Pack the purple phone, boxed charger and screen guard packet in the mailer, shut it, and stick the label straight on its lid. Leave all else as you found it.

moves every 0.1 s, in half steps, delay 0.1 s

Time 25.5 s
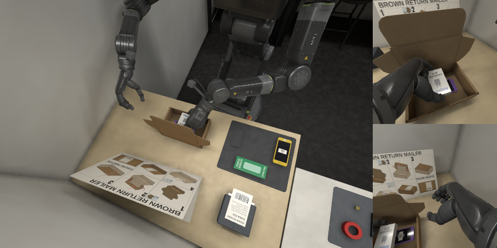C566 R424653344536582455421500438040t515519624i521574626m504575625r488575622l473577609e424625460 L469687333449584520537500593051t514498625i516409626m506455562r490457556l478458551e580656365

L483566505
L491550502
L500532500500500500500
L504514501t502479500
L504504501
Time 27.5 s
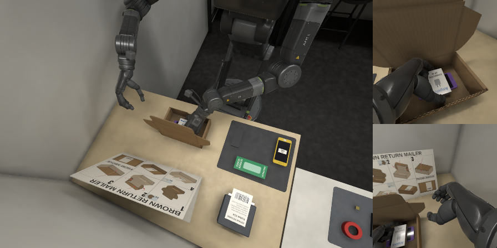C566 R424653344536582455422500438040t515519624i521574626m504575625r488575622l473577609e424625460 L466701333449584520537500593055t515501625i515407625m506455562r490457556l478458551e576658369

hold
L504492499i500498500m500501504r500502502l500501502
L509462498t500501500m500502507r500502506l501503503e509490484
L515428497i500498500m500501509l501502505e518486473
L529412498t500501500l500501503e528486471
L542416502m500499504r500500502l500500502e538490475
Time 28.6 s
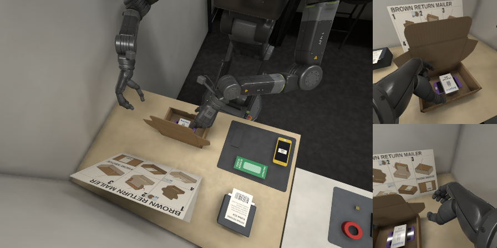C566 R424653344536582455422500438040t515519624i521574626m504575625r488575622l473577609e424625460 L486678331448583520537501593057t515503625i515403625m506457574r490460564l478461558e599654361

L601502463
L599504463
L596506460
L589510452
L583516443
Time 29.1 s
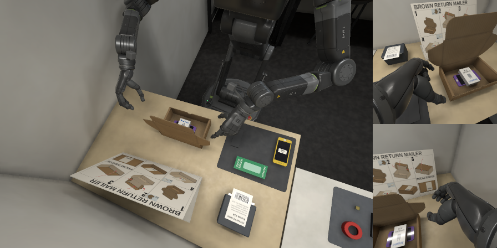C566 R424653344536582455422500438040t515519624i521574626m504575625r488575622l473577609e424625460 L511679321448583520537500593057t515503625i515403625m506457574r490460566l479461560e621648361

L572520433502500502500
L567524428
L564526423
L562526423e516468483
L562528423
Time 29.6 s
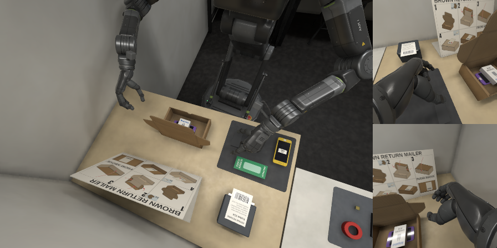C566 R424653344536582455422500438040t515519624i521574626m504575625r488575622l473577609e424625460 L529686302447582521537500593057t515503625i515403625m506457574r490460566l479461560e630640358

L563526421500500502500
L565528421
L560526426
L535516456
L513504486
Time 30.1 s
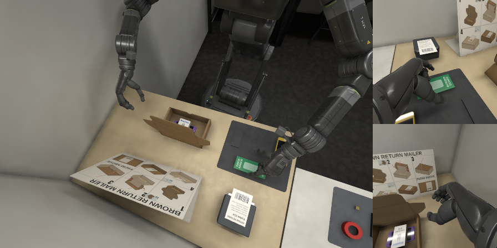C566 R424653344536582455422500438040t515519624i521574626m504575625r488575622l473577609e424625460 L543693284446582522537500593057t515503625i515403625m506457574r490460566l479461560e628638355

hold
hold
hold
hold
hold
L500500502
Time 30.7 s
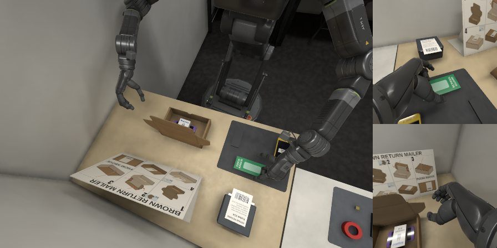C566 R424653344536582455422500438040t515519624i521574626m504575625r488575622l473577609e424625460 L545694282447582521537500593057t515503625i515403625m506457574r490460566l479461560e627638355

hold
L500498502
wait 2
L489528506t500495500i500506500
L480554510t500490500i500511500
L484558511t500495500i500504500
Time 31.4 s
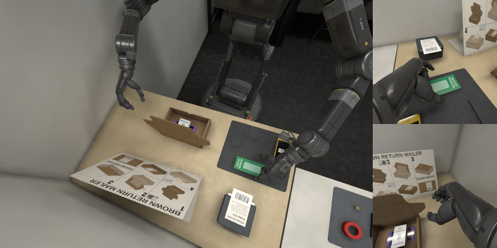C566 R424653344536582455422500438040t515519624i521574626m504575625r488575622l473577609e424625460 L544695282447582521537500593055t515502625i515405625m506457574r490460566l479461560e626639355

L495536503t500495500i500505500m500500499l500500499
L502516500t500500499i500502500m500500501l499500500
L502504500t500497500i500504500m500500501l500500501
Lt500497500i500504500m500500501l500500501
Lt500488500i500512500m500500497r500500498l501499498
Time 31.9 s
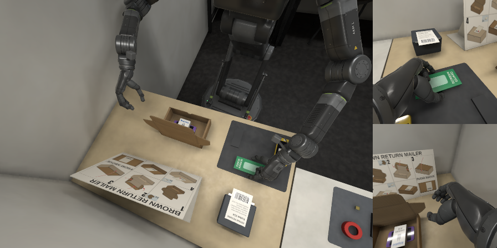C566 R424653344536582455422500438040t515519624i521574626m504575625r488575622l473577609e424625460 L542705283447582521537500593043t515494624i515414625m506457575r490460566l478461560e621644356

Lt500498500i500502500m500500499r500500501l500500499
Lt500494500i500506500m500500499r500500499l500500499
Lt501486499i501513498m500500497r500500497l500500498
Lt502480498i502519497
Lm500500497r500500497l501499497
